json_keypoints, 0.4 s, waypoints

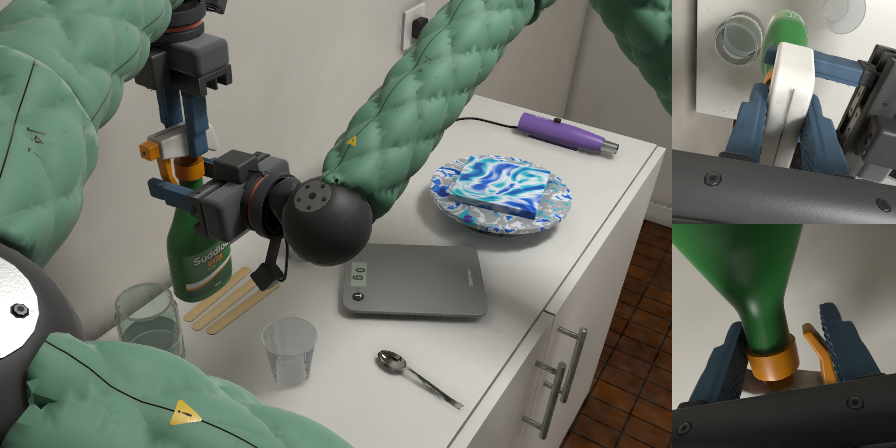R 770 87 307, 99 0 -11, 0 100 -1, 52. L 763 76 351, -1 1 -100, -100 0 1, 24. Camera 236 535 716, 47 -67 -57, -81 -58 1
{"right": {"points": [650.6, 86.8, 320.1, 770.0, 51.2, 307.1, 769.7, 123.1, 306.3]}, "left": {"points": [763.8, 75.1, 470.9, 741.1, 75.9, 351.0, 785.0, 75.9, 350.8]}}

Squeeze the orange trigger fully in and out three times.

{"right": {"points": [650.0, 86.9, 321.0, 769.5, 36.9, 308.7, 769.1, 137.7, 307.9]}, "left": {"points": [763.6, 75.4, 471.4, 752.7, 75.4, 351.4, 773.6, 75.4, 351.3]}}
